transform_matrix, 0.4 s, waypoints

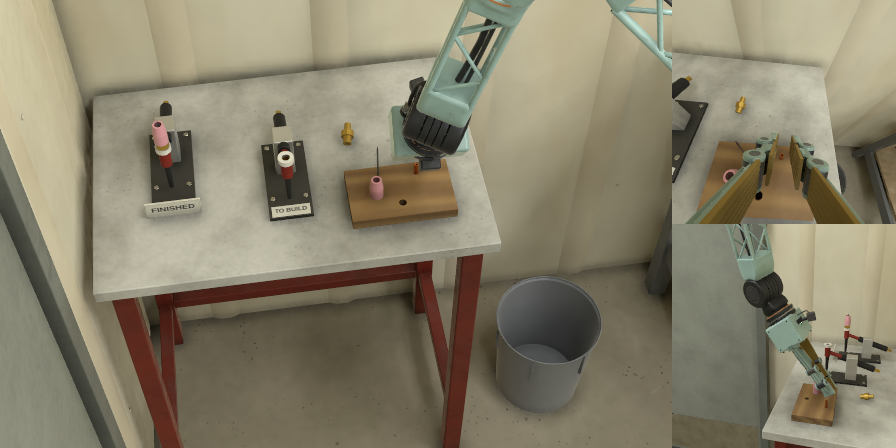R 691 532 96, 57 -3 -82, -6 -100 0, 21. Camera -610 799 1593, 61 -5 -79, -13 -99 -3
matrix: 0.817 -0.057 0.574 0.691 -0.048 -0.998 -0.032 0.532 0.575 -0.001 -0.818 0.096; gripper: 0.021

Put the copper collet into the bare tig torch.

matrix: 0.817 -0.057 0.573 0.692 -0.047 -0.998 -0.032 0.532 0.574 -0.001 -0.819 0.068
